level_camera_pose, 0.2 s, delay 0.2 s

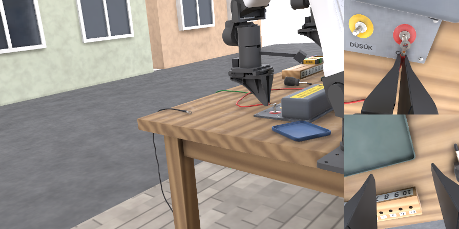R 547 132 1246, 2 100 -1, -77 1 -63, 75. L 224 217 900, -1 100 1, -72 0 -70, 5. Camera 252, -3 24 97, 99 11 0
R637533561502600499423501437075 L556554475499600501428500430005

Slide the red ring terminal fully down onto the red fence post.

L556553475491599509428500430000
